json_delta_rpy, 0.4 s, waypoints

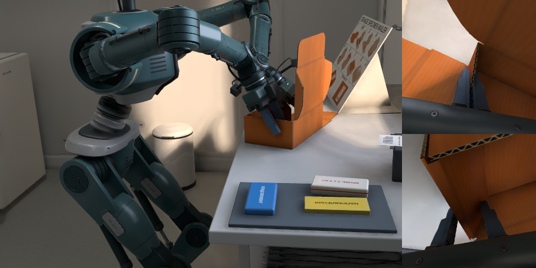R 471 -93 887, 46 1 -89, 26 96 14, 37. L 529 90 869, 74 -2 -67, -2 -100 0, 2. Base. Camera 693 -1414 1296, -30 90 -30, 95 30 -5

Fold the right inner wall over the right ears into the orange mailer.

{"right": {"position": {"x": -1.5, "y": -10.6, "z": -24.2}, "rotation": {"roll": -8.3, "pitch": 2.8, "yaw": -0.3}}, "left": {"position": {"x": 0.2, "y": -0.3, "z": -11.3}, "rotation": {"roll": -0.5, "pitch": 0.1, "yaw": -0.7}, "grip": 0.00}, "base": {"forward": 0.0, "left": -0.1, "turn_left": 0.0}}
